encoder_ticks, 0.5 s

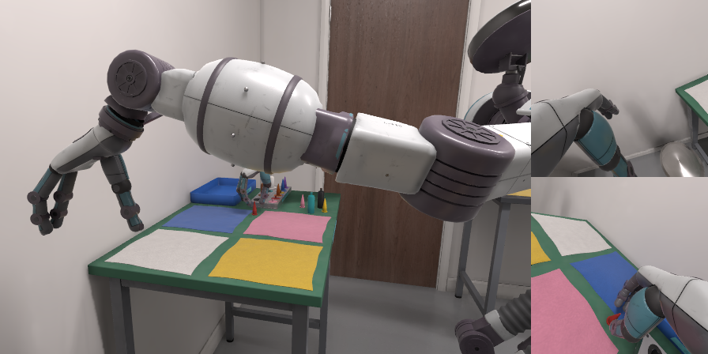R joints 95 34 -56 90 52 -73 25, 885 -116 59, 0 0 -100, 94 35 0, 28, tips 22 34 154, 30 82 154, 6 82 155. L joints 118 51 -64 52 -113 70 -170, 954 610 216, 0 0 -100, -98 -20 0, 119, tips 21 13 152, 30 -130 154, 6 -130 154. Torso joints 372. Base. Camera 535 1078 413, 25 -95 -21, -97 -25 0
3126,2438,1416,3068,2638,1216,2332,28,22,34,154,30,82,154,6,82,155,3387,2627,1314,2644,766,2840,118,119,21,13,152,30,-130,154,6,-130,154,372,0,0,2048

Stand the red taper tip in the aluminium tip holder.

3112,2441,1402,3063,2630,1241,2335,28,22,34,154,30,82,154,6,82,155,3387,2627,1314,2644,766,2841,118,119,21,13,152,30,-130,154,6,-130,154,372,0,0,2048
